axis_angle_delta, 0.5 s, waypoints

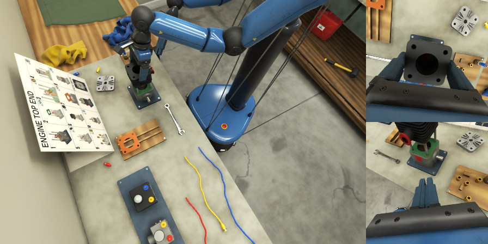R 453 -148 127, 62 44 -64, 58 -82 0, 4. L 590 -51 187, 26 0 -97, 0 -100 0, 86. Base. Camera 698 484 853, -22 -33 -92, -88 48 3

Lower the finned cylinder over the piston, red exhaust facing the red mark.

right position: -0.1 0.0 0.2; rotation: -0.50 0.33 0.80 0.2; gripper: 0.7
left position: -0.1 0.1 -3.6; rotation: 0.38 0.52 0.77 0.3; gripper: 7.8
base: -0.1 0.0 0.0
